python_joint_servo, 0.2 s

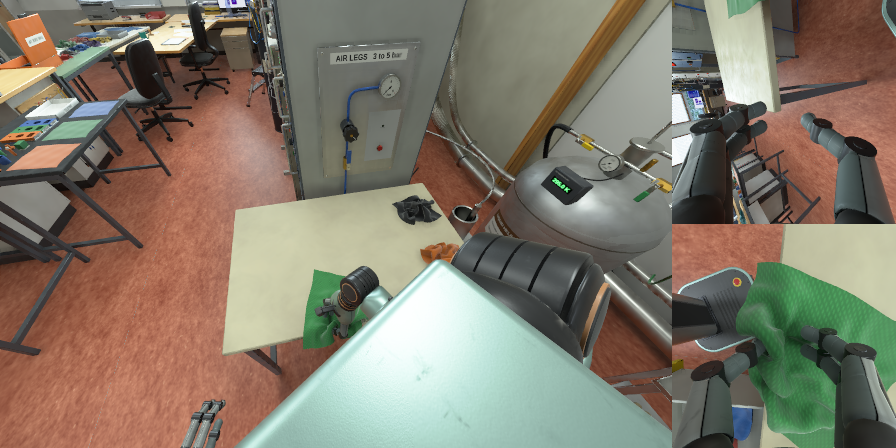R joints -29 2 124 17 -86 19, 289 -184 812, 14 26 -96, 95 -31 5, 36, tips 0 -27 145, 12 26 147, -12 26 147. L joints -50 16 126 56 -36 -60, 284 159 859, 59 -53 -61, -45 41 -79, 37, tips 0 28 146, 12 -27 146, -12 -26 146. Torso joints 784. Base. Head -40 50. Camera 109 -49 1541, 49 -41 -77, -64 -77 0
right.servo_j([-0.511, 0.040, 2.167, 0.291, -1.509, 0.333])
right.gripper.move(0.036)
right.move_thumb(0.000, -0.027, 0.145)
right.move_index(0.012, 0.026, 0.147)
right.move_middle(-0.012, 0.026, 0.147)
left.servo_j([-0.875, 0.288, 2.202, 0.972, -0.636, -1.044])
left.gripper.move(0.037)
left.move_thumb(0.000, 0.028, 0.146)
left.move_index(0.012, -0.027, 0.146)
left.move_middle(-0.012, -0.026, 0.146)
torso.move(0.784)
base.move(0.000, 0.000, 0.000)
head.move(-0.696, 0.872)

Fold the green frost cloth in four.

right.servo_j([-0.526, 0.070, 2.240, 0.314, -1.559, 0.368])
right.gripper.move(0.037)
right.move_thumb(0.000, -0.028, 0.145)
right.move_middle(-0.012, 0.027, 0.147)
left.gripper.move(0.038)
left.move_index(0.012, -0.027, 0.147)
left.move_middle(-0.012, -0.027, 0.147)
base.move(0.000, 0.000, 0.001)
